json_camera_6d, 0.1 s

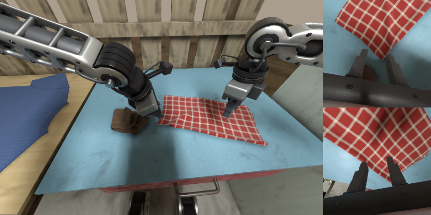R 229 8 369, 12 70 70, 72 -54 42, 38. L -11 6 383, 35 39 85, 29 82 -50, 38. Base. Head 3 46. Camera 504, 0 -70 -72
{"right": {"position": [0.229, 0.008, 0.369], "rotation": [-0.680, -0.460, 0.571, 0.724, -0.545, 0.423], "gripper": 0.038}, "left": {"position": [-0.011, 0.006, 0.383], "rotation": [0.893, -0.417, -0.169, 0.288, 0.819, -0.497], "gripper": 0.038}, "base": [0.000, 0.000, 0.000], "head": [0.053, 0.801]}

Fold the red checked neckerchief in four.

{"right": {"position": [0.180, -0.020, 0.396], "rotation": [-0.447, -0.578, 0.683, 0.890, -0.363, 0.274], "gripper": 0.042}, "left": {"position": [-0.007, 0.002, 0.384], "rotation": [0.787, -0.617, 0.015, 0.549, 0.688, -0.475], "gripper": 0.041}, "base": [0.000, 0.000, 0.000], "head": [0.052, 0.801]}
